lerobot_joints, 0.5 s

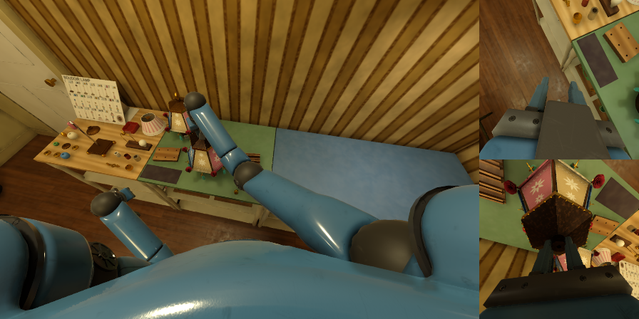R joints -34 49 65 -3 -98 11, 634 145 302, 25 10 -96, -38 93 0, 26. L joints 43 -10 128 0 -85 -4, 367 484 201, 40 37 -84, 64 -77 -4, 41. Torso joints 732. Base. Camera 100 -4 884, 54 -3 -84, -6 -100 0
{"right_j1.pos": -34.1, "right_j2.pos": 48.6, "right_j3.pos": 64.9, "right_j4.pos": -3.2, "right_j5.pos": -98.3, "right_j6.pos": 11.0, "right_grip.pos": 27, "left_j1.pos": 43.2, "left_j2.pos": -10.2, "left_j3.pos": 127.9, "left_j4.pos": 0.2, "left_j5.pos": -84.6, "left_j6.pos": -4.2, "left_grip.pos": 44, "t1.pos": 732.5, "forward.pos": 0.0, "left.pos": 0.0, "turn_left.pos": 0.0}

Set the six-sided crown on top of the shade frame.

{"right_j1.pos": -34.2, "right_j2.pos": 47.4, "right_j3.pos": 63.0, "right_j4.pos": -3.2, "right_j5.pos": -95.3, "right_j6.pos": 11.2, "right_grip.pos": 18, "left_j1.pos": 43.3, "left_j2.pos": -10.2, "left_j3.pos": 128.0, "left_j4.pos": 0.3, "left_j5.pos": -84.6, "left_j6.pos": -4.2, "left_grip.pos": 44, "t1.pos": 732.5, "forward.pos": -0.1, "left.pos": 0.0, "turn_left.pos": 0.0}
